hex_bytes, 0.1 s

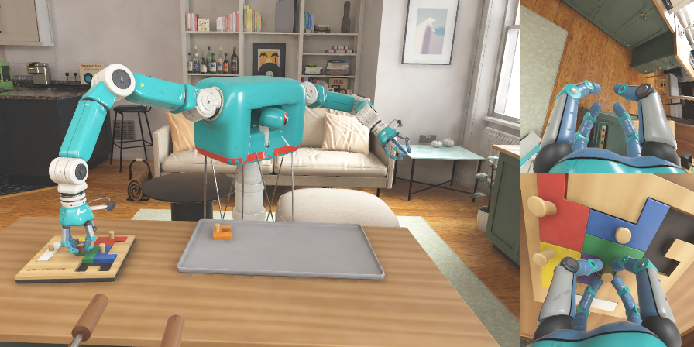R -471 496 998, 3 100 2, -40 3 -91, 22, tips 0 -18 120, 17 0 120, 0 17 120, -17 0 120. L 572 356 1570, 64 65 -41, 61 -76 -23, 30, tips 0 22 123, 22 0 123, 0 -21 123, -21 0 123. Base. Camera 533, 0 27 96, 100 -2 0

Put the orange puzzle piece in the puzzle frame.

800800800800800800BF080080080080080080080080C7FD800800800800800800800800800C3F800800800800800800800800800800800800800800800
